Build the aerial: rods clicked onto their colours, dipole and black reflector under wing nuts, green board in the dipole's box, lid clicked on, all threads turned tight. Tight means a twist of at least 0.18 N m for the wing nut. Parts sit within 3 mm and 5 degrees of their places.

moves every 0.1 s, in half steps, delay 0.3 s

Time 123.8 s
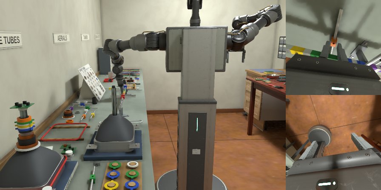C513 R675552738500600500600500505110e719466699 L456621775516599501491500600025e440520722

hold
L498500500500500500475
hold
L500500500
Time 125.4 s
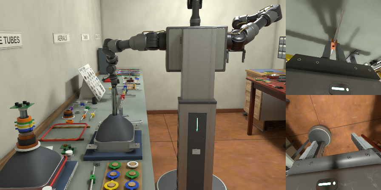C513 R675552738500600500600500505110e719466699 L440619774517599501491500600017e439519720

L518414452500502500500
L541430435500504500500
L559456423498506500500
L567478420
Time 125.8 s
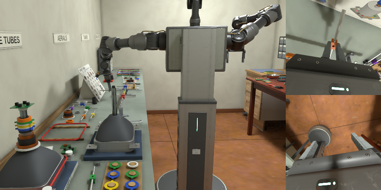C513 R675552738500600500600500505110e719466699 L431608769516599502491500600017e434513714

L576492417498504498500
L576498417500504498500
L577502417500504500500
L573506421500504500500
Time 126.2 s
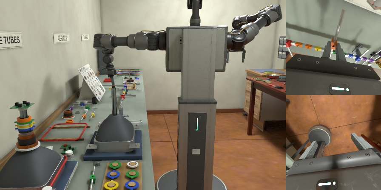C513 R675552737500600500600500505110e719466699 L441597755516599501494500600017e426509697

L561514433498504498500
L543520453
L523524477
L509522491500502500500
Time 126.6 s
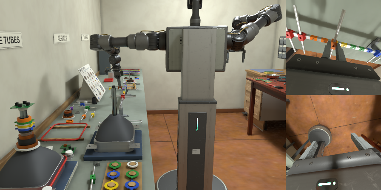C513 R675552738500600500600500505110e719466699 L456597739515599501497499600017e423510685

L500514498
L500508500
hold
hold
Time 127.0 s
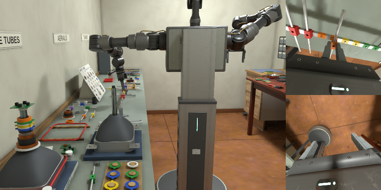C513 R675552738500600500600500505110e719466699 L461602732516599500498500600017e422511683

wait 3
L498504500
L498508502
L498516500
L500520500
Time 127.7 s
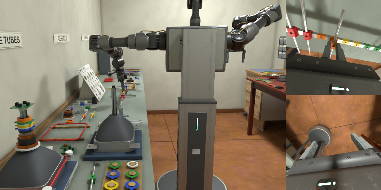C513 R675552738500600500600500505110e719466699 L461603732516599500498500600017e422511683

L500522500
L500518500
L500514500
L500512500
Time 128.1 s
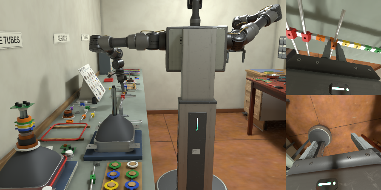C513 R675552738500600500600500505110e719466699 L461606732516599500498500600017e423511684

L500518500
L500522500
L500522500
L500520500
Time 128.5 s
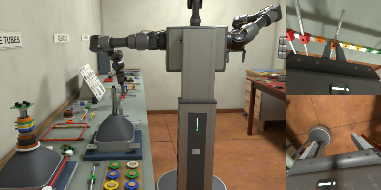C513 R675552737500600500600500505110e719466699 L461608732516599501498500600017e423512685

L500512500
L500504500
L500500500
L500496500
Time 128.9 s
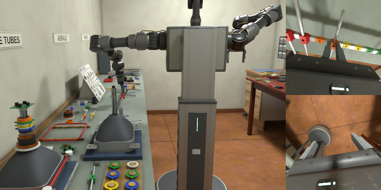C513 R675553737500600500600500505110e719466699 L461608732516599501498500600017e423512685

hold
hold
L500496500500500500510
L500496500500500500508
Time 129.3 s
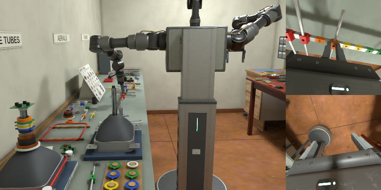C513 R675552738500600500600500505110e719466699 L461608732516599500499500600017e423512685

hold
hold
L500494500
L498474500
L491452495
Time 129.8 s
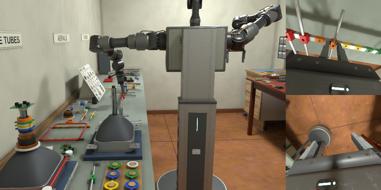C513 R675552738500600500600500505110e719466699 L461607732516599500499500600025e423512685

L461448475502506502500
L428458450501514506500
L405476437501518506500
L398490434501518506500
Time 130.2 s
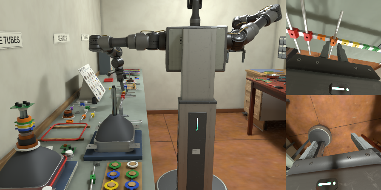C513 R675552738500600500600500505110e719466699 L460601732516599500499500600025e422511682

L396500434501516508500
L396500434501516508500e502480426
L396500434501516508500e506464436
L396500432501518510500e507454446
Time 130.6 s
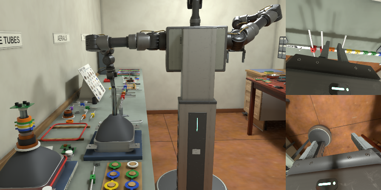C513 R675552737500600500600500505110e719466699 L443596721513599500509499600025e421510665

L396500432501518510500e508462455
L396504436501518508500
L401522439501516508500
L411542444501516508500
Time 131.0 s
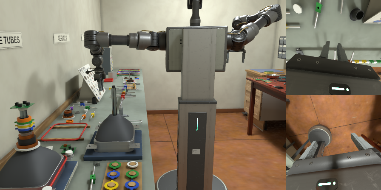C513 R675553738500600500600500505110e719467699 L422597708507600500521499598025e422504652

L437556459499514506500
L468560480499512504500
L491548495500508502500
L498532500
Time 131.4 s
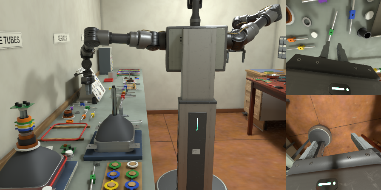C513 R675552738500600500600500505110e719466699 L400602694501600500533499594025e423500647

L502516500
L502508500
hold
hold
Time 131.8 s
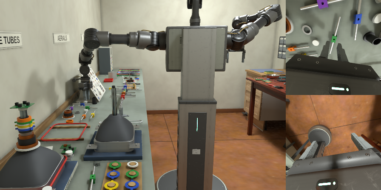C513 R675552738500600500600500505110e719466699 L398610693501600500538500593025e422502651

hold
L504522503
L506546503
L506556503
L502548500e495520522
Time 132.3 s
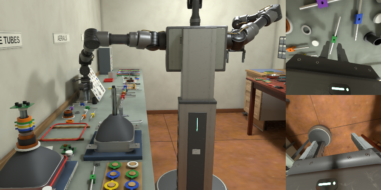C513 R675552738500600500600500505110e719466699 L398612693500600500538500593025e422503651

L500536500
L500524500
L500512498
hold
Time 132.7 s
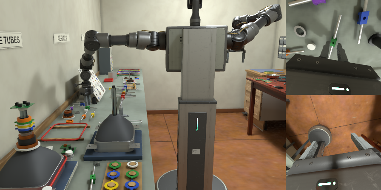C513 R675552738500600500600500505110e719466699 L399621693501600500538500593025e421506656

hold
L500500500502500500475
hold
hold
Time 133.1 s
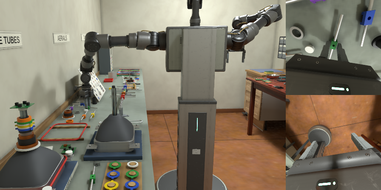C513 R675552738500600500600500505110e719466699 L399625693500600500537500593025e421508658

hold
L500494500
L500474500
L502448500
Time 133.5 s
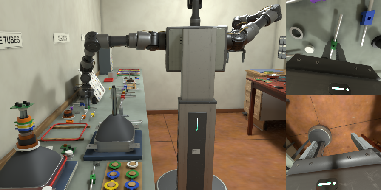C513 R675552738500600500600500505110e719466699 L399625693500600501537499593017e421508658

L505416505500498500500
L511396511498496500500e508476455
L523394527498492500500
L539406543500490500500
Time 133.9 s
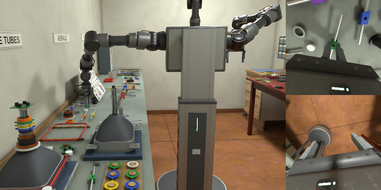C513 R675552738500600500600500505110e719466699 L399621693500600501537499593017e421506655

L554434564500488500500
L566460579500486500500
L575482591498486498500e489510565
L578496593498488498500
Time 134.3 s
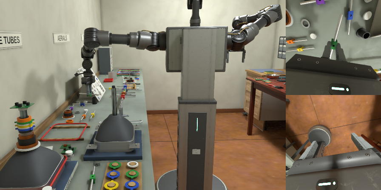C513 R675552737500600500600500505110e719466699 L403599698500600501533500594017e423501647

L579502591500488498500
L578502593500488500500
L577500591500488500500
L577500591500488500500
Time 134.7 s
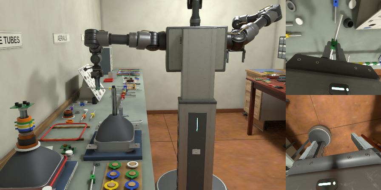C513 R675552738500600500600500505110e719466699 L417594714500600500524500597017e421503658

L577500589500486500500
L577500591500486500500
L575500589500488500500e525518602
L577502589500488500500e532506605
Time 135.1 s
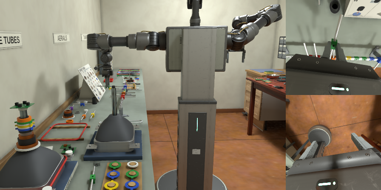C513 R675552738500600500600500505110e719466699 L433594733500600500516500599017e421509676

L579506591502488500500e538492606
L574516582502488500500e542490596
L556526564502490500500e537492573
L535536541500492500500e529498554
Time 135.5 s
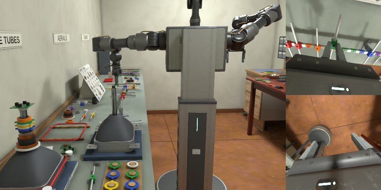C513 R675552738500600500600500505110e719466699 L448594751500600500506500600017e427513698

L514534518e516498528
L503526504
L498514500
L498508498
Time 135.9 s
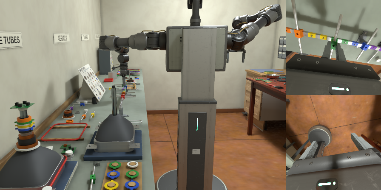C513 R675553738500600500600500505110e719466699 L460599765500600500499500600017e434512714

L500502500
hold
hold
hold
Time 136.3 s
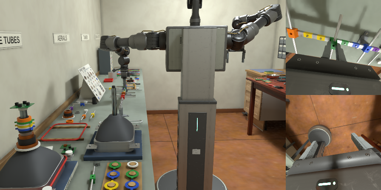C513 R675552738500600500600500505110e719466700 L461603766500600500499500600017e435512715

hold
L500504498
L498508498
L498516498
L500520498
L500520500
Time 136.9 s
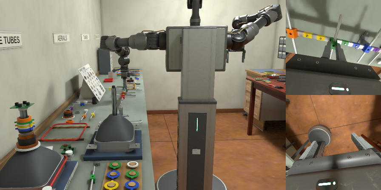C513 R675552738500600500600500505110e719466699 L461604765500600500499500600017e435512715

L500516500
L500514500
L500514500
L500520500
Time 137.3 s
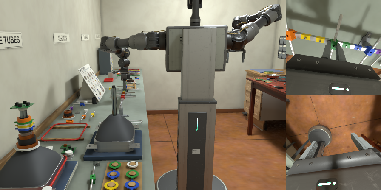C513 R675552738500600500600500505110e719466699 L461607765500600500499500600017e436514716

L500526500
hold
hold
L500514498
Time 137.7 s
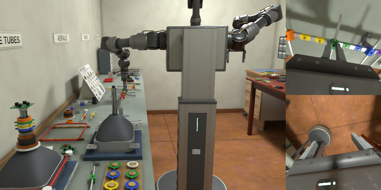C513 R675552737500600500600500505110e719466700 L461608765499600501498499600017e436515716

L500504498
L500500498
L500498498
hold
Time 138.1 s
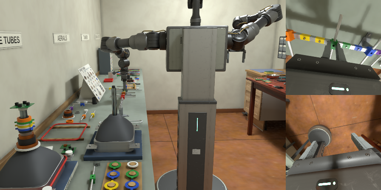C513 R675553737500600500600500505110e719466700 L461608765500600501498499600017e436515716

hold
hold
L502498500500500500510
L502498500500500500508
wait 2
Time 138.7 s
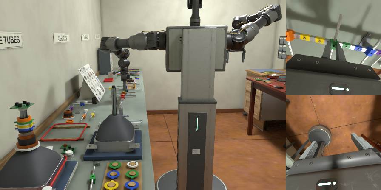C513 R675552738500600500600500505110e719466699 L461608765500600500498500600017e435515716

L500494500
L498474498
L497454492500504500500
L485448460500516500500
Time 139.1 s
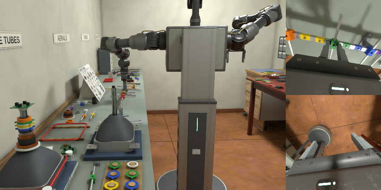C513 R675552738500600500600500505110e719466699 L461608765500600500498500600025e436515716

L473456426500528500500
L463472400500536500500
L460488394498538500500
L458498392498540500500
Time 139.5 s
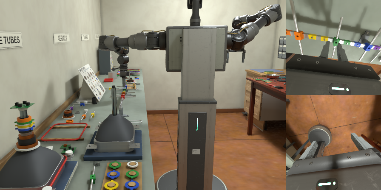C513 R675553738500600500600500505110e719466699 L459599761500600500505500600025e433512712

L460500394498538500500
L462500394500538500500
L460500392500538500500e485500381
L460500392498538500500e493500382
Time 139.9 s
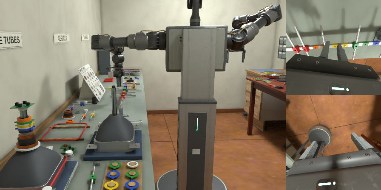C513 R675552738500600500600500505110e719466699 L451597739500600500532500595025e424510692

L462500392498538500500e498492381
Re500498500 L461500396500538500500e505472388
L460500394500538500500e514450393
L460498394498538500500e519446400
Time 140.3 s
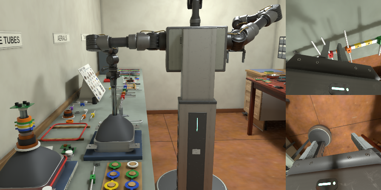C513 R675552737500600500600500505110e719466699 L443597717500600500556500583025e421510668

L460498394498538500500
L460498392500538500500
L458500392500538500500
L460500392500538500500e543474405
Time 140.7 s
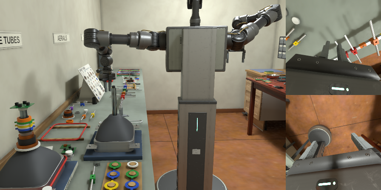C513 R675552738500600500600500505110e719466699 L435597696500600500576500565025e423502645

L462500394500538500500e546480411
L461502396500538500500e547482419
L460508394500538500500e545484431
L463524400500540500500e538496444
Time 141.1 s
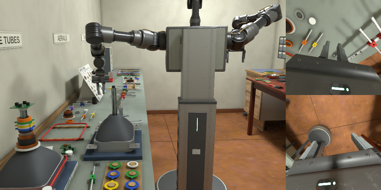C513 R675552738500600500600500505110e719466699 L426597674500600500590500543025e430495625

L465542411500538500500e525512461
L478556441498532500500e506526485
L488558468498524500500e497532496
L495546491500516500500
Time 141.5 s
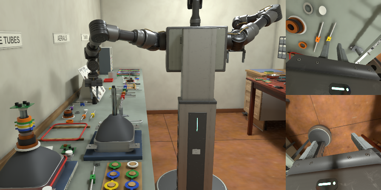C513 R675552738500600500600500505110e719466699 L418600654500600500598500517025e439492611

L498530500
L502516500
L502506500
hold
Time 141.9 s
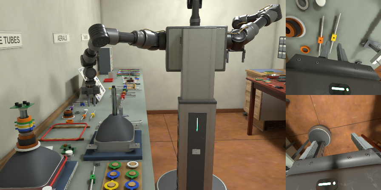C513 R675552738500600500600500505110e719466699 L416610647501600500600499502025e440498609

hold
hold
L502522502500502502500
L501544504
L501554504500502500500
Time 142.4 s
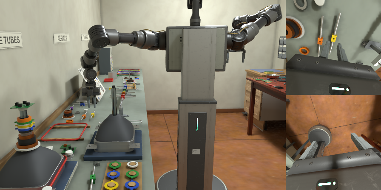C513 R675552738500600500600500505110e719466699 L416612647500600500600500502025e439500609

L500548502
L500536500
L500524500
L500512498
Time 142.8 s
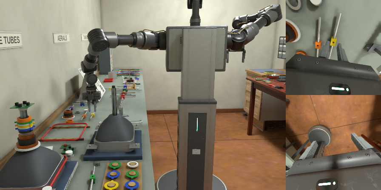C513 R675552738500600500600500505110e719466699 L416620648500600500600500501025e438504611

hold
hold
L500500500500500500475
hold
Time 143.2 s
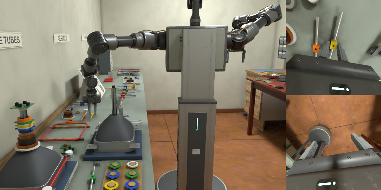C513 R675552738500600500600500505110e719466699 L416624648500600500600500501025e437508612

hold
hold
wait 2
L500494500e505500493
L500474500e510486487
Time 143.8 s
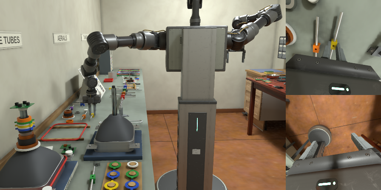C513 R675552738500600500600500505110e719466699 L416625648500600500600500501017e437508612

L502446500
L503416504500494500500
L506396513500486500500
L512394532500474500500e513436494
L521408553500466500500
